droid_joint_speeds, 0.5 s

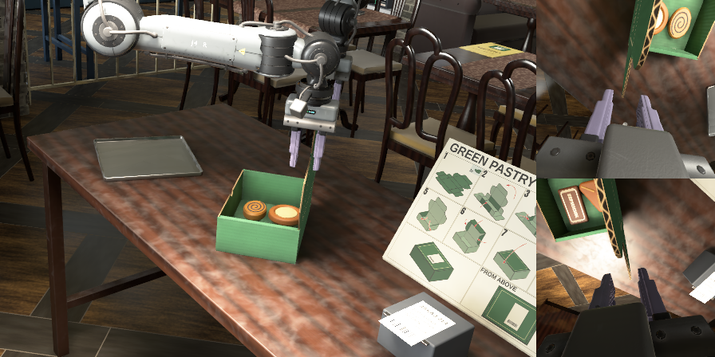R joints 3 0 -8 88 2 -91 -79, 448 -188 1040, 0 0 -100, 100 -7 0, 34. L joints 44 23 -64 68 -76 -39 26, 474 156 1040, -1 0 -100, -100 7 1, 34. Torso joints 766. Base. Camera 460 -1358 1545, -6 90 -43, 99 11 9

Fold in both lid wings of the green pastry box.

[0.10, -0.03, 0.07, -0.36, -0.05, 0.19, -0.03, 0.70, -0.01, -0.15, -0.09, -0.38, 0.25, 0.06, -0.26, 0.69, 0.000, 0.000, 0.000, 0.000]
